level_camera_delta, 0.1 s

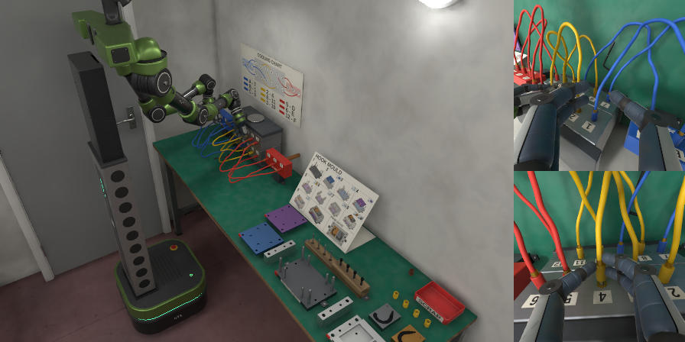R -90 1158 2003, 10 99 7, -55 0 84, 8, tips 0 -12 144, 12 11 147, -12 14 147. L -247 1119 2117, 32 88 -36, -47 48 74, 28, tips 0 23 145, 12 -22 146, -12 -22 146. Base. Camera 2150, 0 57 82, 100 1 0

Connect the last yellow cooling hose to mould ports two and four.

R511500506500500500492t500532479i500473485m500472485 L500500500i500500500m500500500 B500500500
